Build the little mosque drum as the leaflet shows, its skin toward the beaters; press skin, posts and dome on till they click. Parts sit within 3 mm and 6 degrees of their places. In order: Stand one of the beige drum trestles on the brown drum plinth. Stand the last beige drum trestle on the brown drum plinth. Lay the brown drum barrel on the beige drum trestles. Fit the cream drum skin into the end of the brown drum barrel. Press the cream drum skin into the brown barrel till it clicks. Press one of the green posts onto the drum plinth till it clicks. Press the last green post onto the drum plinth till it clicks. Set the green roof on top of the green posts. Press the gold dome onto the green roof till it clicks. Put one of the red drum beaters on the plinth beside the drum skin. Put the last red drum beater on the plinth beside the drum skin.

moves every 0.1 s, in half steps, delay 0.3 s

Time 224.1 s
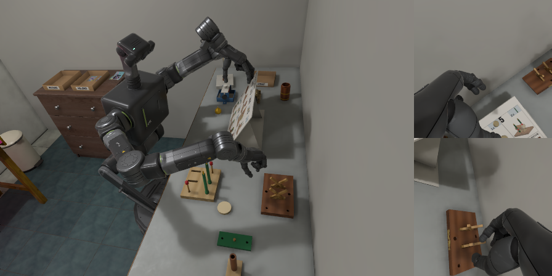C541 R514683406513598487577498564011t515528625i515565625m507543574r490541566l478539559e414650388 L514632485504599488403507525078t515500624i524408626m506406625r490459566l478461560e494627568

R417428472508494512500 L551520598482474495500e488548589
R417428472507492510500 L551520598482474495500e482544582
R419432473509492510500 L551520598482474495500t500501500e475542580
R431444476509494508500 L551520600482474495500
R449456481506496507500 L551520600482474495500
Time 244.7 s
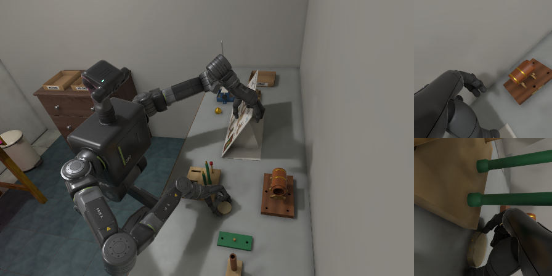C541 R487730400551577461561500579042t514506625i514583625m507544574r490541566l478539559e411679332 L517655449500600501407500537067t515495624i524412625m506412625r490460566l478461560e482651521

Rt501504500i501495500
Ri501495500
R498500499500500500500t501504500i501495500
R498488499t501504500e501486498
R498466499t501512499i501487498m500500498r500500498l501500498e503472495
R506450498504502501500t501521498i502480497m500500497r500500497e503468495
R516452498516508506500t501522497i502479496m500500497l501501497e503474497
R529464494526514509500t501524497i502478496m500500497r500500497
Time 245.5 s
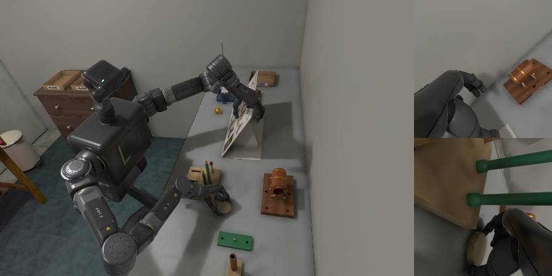C541 R487727400551576461561500579036t515510624i515578625m507544573r490541565l479539559e411676331 L517655448500600501407500537067t515495624i524412625m506412625r490460566l478461560e482651521

R537478491530518510500m500500497r500500497l501500498
R540484493530518510500m500500497l500500498
R538486493532518511500m500500497r500500497l500500498
R540484493532520511500
R539486491532520511500m500500497r500501497l500501498
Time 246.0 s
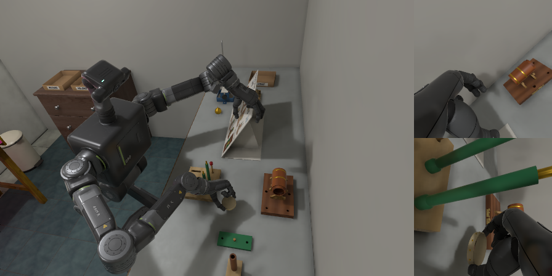C541 R494720399541587472570489570035t514511625i514577625m507544568r490541561l479540555e412673331 L517655448500600501407500537067t515495624i524412625m506412625r490460566l478461560e482651522

R539486491532518510500
R537488491532518510500
R539488491532518511500m500501498r499501499l500501498
R539488491532520511500
R537488491532520510500e512502511
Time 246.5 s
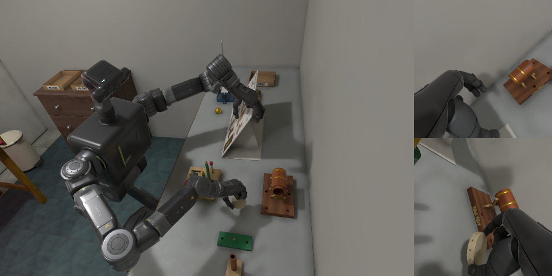C541 R504717398528596494582479553035t514511625i514577625m507544564r490541557l479541552e414674333 L517655448500600501407500537067t515495624i524412625m506412625r490460566l478461560e482651522

R537488491532518510500i503478496r500501499
R537486491532518511500
R537490491532518511500
R539488491532520510500
R537490491532520510500
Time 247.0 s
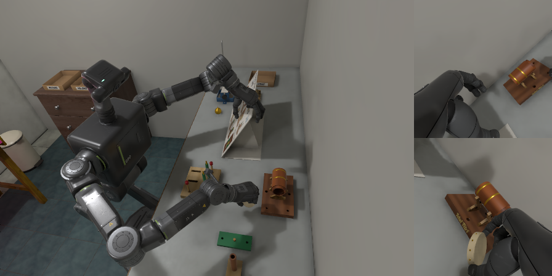C541 R514715397519596518592476531035t514511625i515577625m507545563r490543556l478542551e417676336 L517655448500600501407500537067t515495624i524412625m506412625r490460566l478461560e482651522

R537490490532518511500
R537490491532518511500
R535490492530520510500
R535490492532520510500
R535490492532518511500
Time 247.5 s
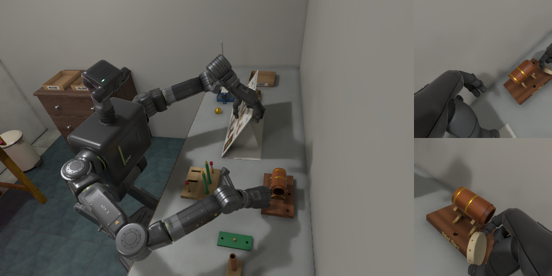C541 R525712395514589543598481508035t514511625i515577625m507545563r490543556l478542551e422679341 L517655448500600501407500537067t515495624i524412625m506412625r490460566l478461560e482651522

R535492492532518511500
R535492492530520510500
R533492493530520510500
R527490492526516509500
R517494495518510505500
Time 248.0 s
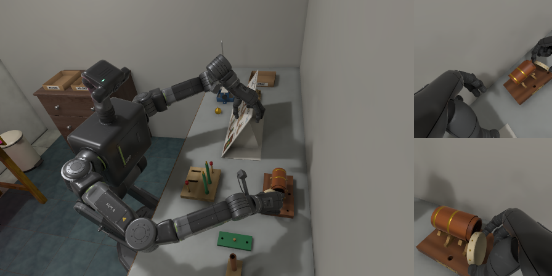C541 R535710394515575565599492487035t514511625i515577625m507545563r490543556l478542551e427682348 L517655449500600501407500537067t515495624i524412625m506412625r490460566l478461560e482651522

R510494497511506501500
R506496498504504501500
R502496499502502501500
hold
hold
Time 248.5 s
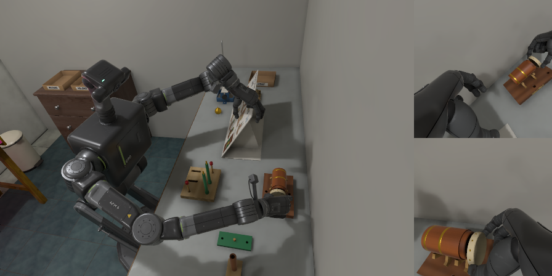C541 R540709393517565574598499478035t514511625i515577625m507545563r490543556l478542551e429683352 L517655449500600501407500537067t515495624i524412625m506412625r490460566l478461560e482651522

hold
R498496499
R498496501
R500496506500502500500
R499496513
R501496510
R502496506
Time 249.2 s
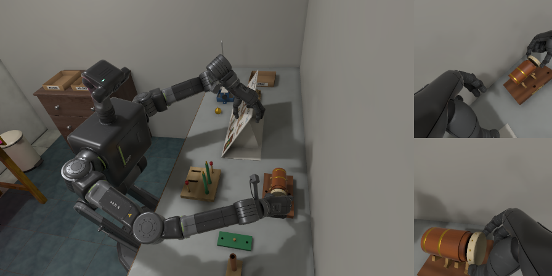C541 R540708394517565574597500477035t514511625i515577625m507545563r490543556l478542551e430683353 L517655449500600501407500537067t515495624i524412625m506412625r490460566l478461560e482651522

R499496502
hold
R494496502
R492498502
R495498504
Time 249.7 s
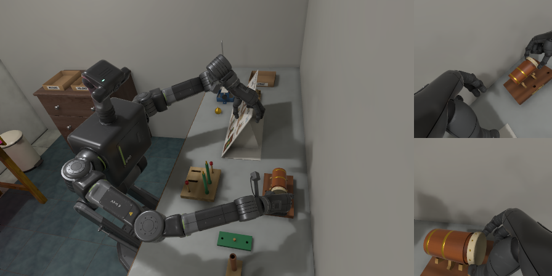C541 R541708396518565574597500477035t514511625i515577625m507545563r490543556l478542551e430682354 L517655449500600501407500537067t515495624i524412625m506412625r490460566l478461560e482651522

hold
R500496506
R500496506
R499498504t503523496
hold
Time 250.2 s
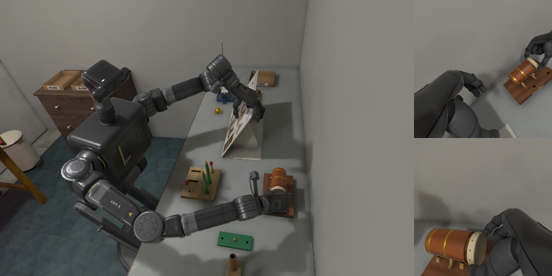C541 R541708396518565574597500477035t514511625i515577625m507545563r490543556l478542551e430682354 L517655449500600501407500537067t515495624i524412625m506412625r490460566l478461560e482651522

R498498501
hold
hold
hold
hold
R496494501
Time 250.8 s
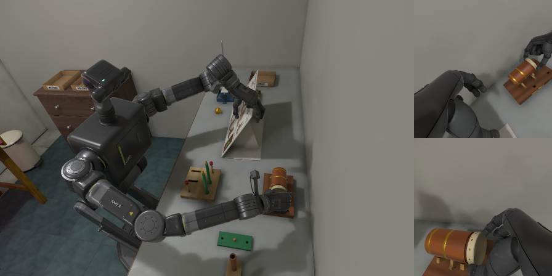C541 R541708397518565574597500477035t515511624i515578625m507545563r490543556l478542551e431682354 L517655449500600501407500537067t515495624i524412625m506412625r490460566l478461560e482651522

hold
hold
R498498499
hold
hold
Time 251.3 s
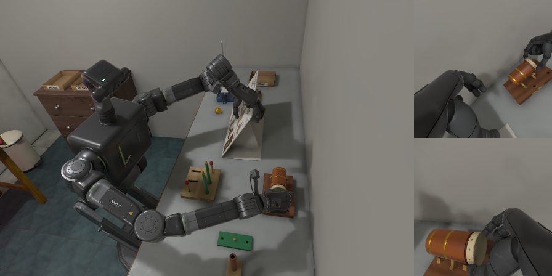C541 R541708397518565574597500477035t515511624i515578625m507545563r490543556l478542551e431682354 L517655449500600501407500537067t515495624i524412625m506412625r490460566l478461560e482651522

R496500499502500499500
R496502499504500499500
hold
R498498501t501523497
R499498502
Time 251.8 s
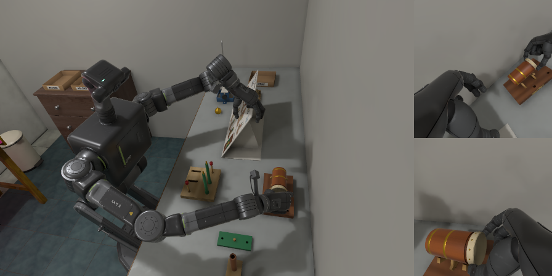C541 R541708397518564575597500477035t515511624i515578625m507545563r490543556l478542551e430683354 L517655449500600501407500537067t515495624i524412625m506412625r490460566l478461560e482651522

R499498504
hold
R497496505
Re502496501
hold
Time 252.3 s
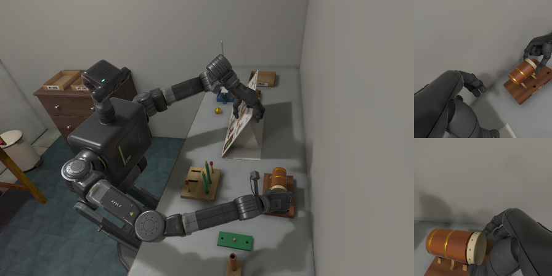C541 R541709398518564575597500477035t515511624i515578625m507545563r490543556l478542551e431683355 L517655449500600501407500537067t515495624i524412625m506412625r490460566l478461560e482651522

R498498499
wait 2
Rt500512499i501489498
Rt500501500i500499500
Rt500499500i500501500
Rt500499500i500501500
Rt500498500i500502500
Rt500498500i500502500
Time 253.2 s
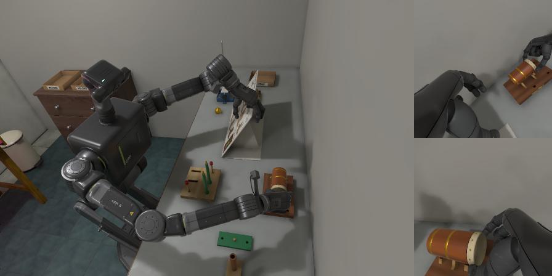C541 R541709398518564575597500477039t514509624i515580625m507545563r490543556l478542551e431683355 L517655449500600501407500537067t515495624i524412625m506412625r490460566l478461560e482651522

Rt500493500i500509500m500499504r500500503l500499503
Rt500495500m500498507r500499504
Rt501498500m500499508r500498507l501498506
Rm500500506l500499503
R495496491m500501504r500501503
R491496476r500500502l500500502
R488498466m500500502r500500502
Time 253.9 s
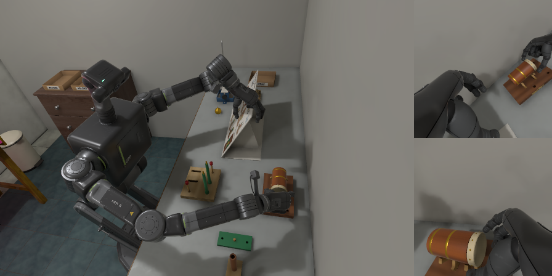C541 R541709398518564575597500477048t515504624i515589625m507543570r490541562l479540555e431683355 L517655449500600501407500537067t515495624i524412625m506412625r490460566l478461560e482651522

R490498463
R492498473r500499501l501500502
R494498487r500499501
hold
hold
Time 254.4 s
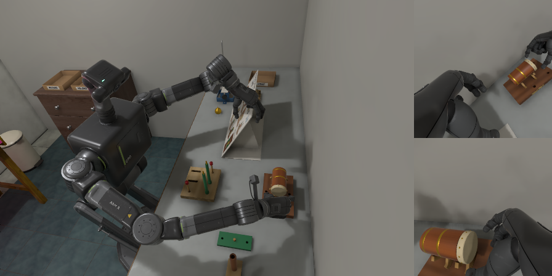C541 R540708392518564575597500477047t515504624i515589625m507543574r490541565l478539558e429683352 L517655448500600501407500537067t515495624i524412625m506412625r490460566l478461560e482651522

R497494503495494497500t500497500i501503500 L501486512
R498490507488488493500t500492500i501509500 L508472527
R499486513478484490500t500487499i500513499 L515454544e490478522
R499484517473482487500t500487498i500513498 L518446555498500501500e484462530
R499484517470480484500t500492499 L521440558e483462528
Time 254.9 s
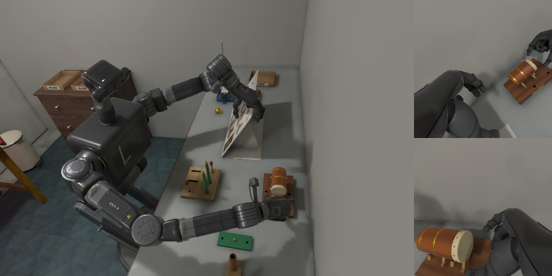C541 R539708391517565574598498479050t515502624i515591625m507543574r490540566l479539559e429683352 L518653450500600501407500537067t515495624i524412625m506412625r490460566l478461560e482650523

R498484515470478484500 L520444557e487474518
R498486515469478486500t500499500 L515456544e492482509
R498484515471478485500 L509468531
R497486518471478485500 L502480516
R498482515470478484500
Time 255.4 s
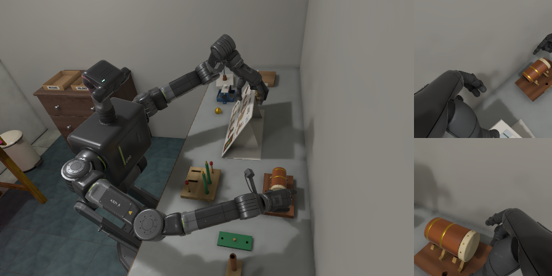C541 R540706394514580559599483499072t515488623i515606624m507543574r490540566l479539559e432679355 L523640464500600500407500537067t515495624i524412625m506412625r490460566l478461560e478642529

R498484515468478484500e509476510
R497486518471478485500 L497498497
R497484518471478485500
R497486518471478485500
R496484516470478484500
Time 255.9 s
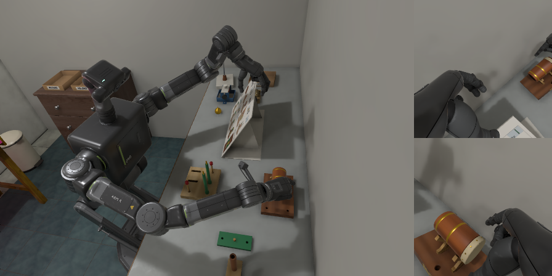C541 R540703398516592536592473527072t515488623i515606623m507543574r490540566l479539559e434674357 L524637467500600500407500537067t515495624i524412625m506412625r490460566l478461560e478641529

R496486516470480484500
R496488516470480484500
R496486516471478485500
R496486516469478486500
R496488516469478486500
